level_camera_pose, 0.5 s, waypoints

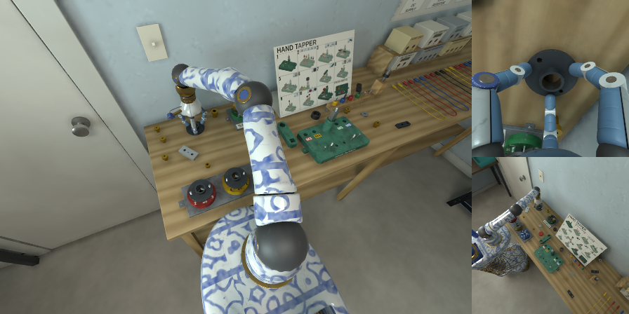R -184 654 632, 0 100 1, -19 -1 98, 59, tips 0 -38 147, 32 19 147, -32 19 147. Base. Head -22 55. Camera 675, 0 82 57, 100 0 0
R454663408500600501481499598059t500500500i500500500m500500500 B500500500 E500500

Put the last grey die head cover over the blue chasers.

R454663408500600501482499598045t500502500i491494500m509494500 E501500
